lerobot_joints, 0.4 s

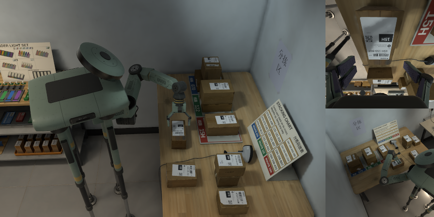R joints -66 97 73 131 56 80 45, 531 -99 143, -16 -39 -91, 92 -38 0, 115. Torso joints 585. Base. Camera -15 -1185 1438, 27 67 -69, 93 -38 -1
{"j1.pos": -65.9, "j2.pos": 96.5, "j3.pos": 73.0, "j4.pos": 131.1, "j5.pos": 56.2, "j6.pos": 80.5, "j7.pos": 45.2, "grip.pos": 96, "t1.pos": 584.6, "forward.pos": 0.0, "left.pos": 0.0, "turn_left.pos": 0.0}

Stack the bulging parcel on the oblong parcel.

{"j1.pos": -66.5, "j2.pos": 94.8, "j3.pos": 78.7, "j4.pos": 132.9, "j5.pos": 61.0, "j6.pos": 77.3, "j7.pos": 46.3, "grip.pos": 96, "t1.pos": 584.2, "forward.pos": -0.1, "left.pos": -0.2, "turn_left.pos": 0.0}
